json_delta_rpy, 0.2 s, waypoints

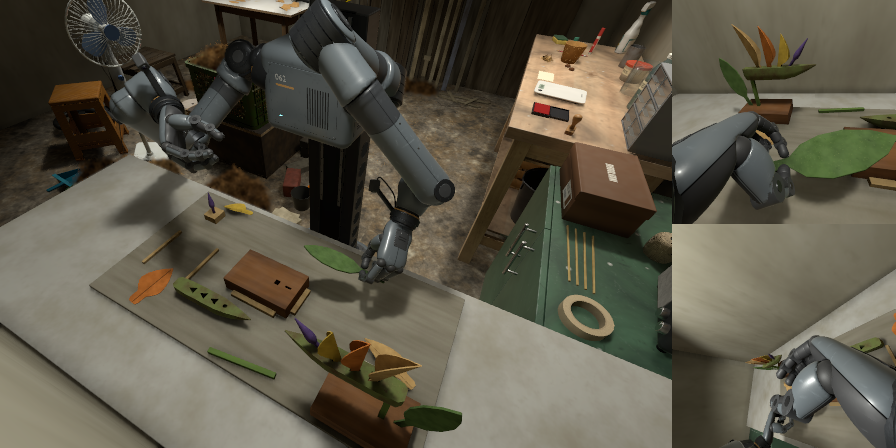R 503 36 347, -18 98 1, 87 16 -47, 24, tips 17 27 123, 25 67 125, 6 67 124, -13 40 67. L 450 347 95, 27 -43 -86, -88 -48 -3, 3, tips 17 -32 108, 25 -56 109, 6 -45 64, -14 -43 57. Base. Camera 879 477 691, -64 -30 -71, -46 89 4

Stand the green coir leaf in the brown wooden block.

{"right": {"position": {"x": -15.4, "y": 42.2, "z": -22.7}, "rotation": {"roll": -6.7, "pitch": 9.6, "yaw": -2.3}, "thumb": {"thumb_x": 0.0, "thumb_y": -0.2, "thumb_z": 0.0}, "index": {"index_x": -0.1, "index_y": 0.4, "index_z": 0.1}, "middle": {"middle_x": 0.0, "middle_y": 0.5, "middle_z": 0.0}, "ring": {"ring_x": -0.1, "ring_y": -0.1, "ring_z": 0.0}}, "left": {"position": {"x": 2.0, "y": -2.2, "z": 27.9}, "rotation": {"roll": -8.1, "pitch": -4.9, "yaw": 6.8}, "grip": 0.00, "thumb": {"thumb_x": 0.6, "thumb_y": -4.9, "thumb_z": -1.7}, "index": {"index_x": -1.0, "index_y": 4.7, "index_z": -2.6}, "middle": {"middle_x": 0.0, "middle_y": 0.2, "middle_z": -0.7}, "ring": {"ring_x": 0.2, "ring_y": 0.4, "ring_z": 0.3}}, "base": {"forward": -0.1, "left": 0.0, "turn_left": 0.0}}
